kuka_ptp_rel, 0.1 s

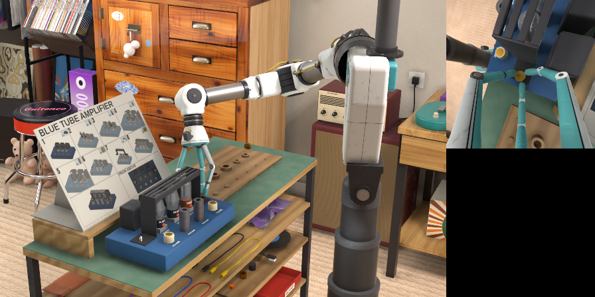R joints 44 54 -55 91 -90 83 -118, 459 -188 75, -15 40 -90, 79 -51 -35, 25, tips 0 -17 197, 17 8 198, -16 14 198. Torso joints 488. Base. Camera 148 1747 992, 12 -92 -37, -99 -13 1

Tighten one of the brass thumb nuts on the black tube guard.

GRIP(25.3)
